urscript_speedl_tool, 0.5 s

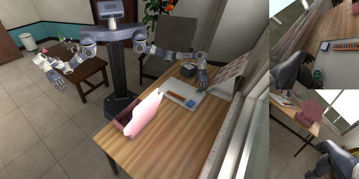R -551 688 748, 13 98 -11, 74 -17 -65, 84, tips 15 -3 124, 21 96 126, 4 96 125, -12 98 122, -27 97 106. L 489 762 805, 1 100 -3, -5 3 100, 75, tips 16 -2 124, 21 -92 126, 4 -92 126, -12 -93 121, -28 -93 108. Base. Camera 1621, -2 70 71, 100 2 0

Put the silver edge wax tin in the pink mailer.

speedl(in_tool([0.000, 0.000, 0.000, 0.00, 0.00, 0.00]), a=5) # right
rq_move(33) # right
set_thumb([0.000, 0.000, 0.000]) # right
set_index([0.000, 0.000, 0.000]) # right
set_middle([0.000, 0.000, 0.000]) # right
set_ring([0.000, 0.000, 0.000]) # right
set_little([0.000, 0.000, 0.000]) # right
speedl(in_tool([0.001, 0.007, -0.003, -0.05, 0.00, 0.00]), a=5) # left
rq_move(55) # left
set_thumb([-0.002, 0.000, 0.000]) # left
set_index([0.000, 0.000, 0.000]) # left
set_middle([0.000, 0.000, 0.000]) # left
set_ring([0.000, 0.000, 0.000]) # left
set_little([0.000, 0.000, 0.000]) # left
set_base([0.000, 0.000, 0.000])
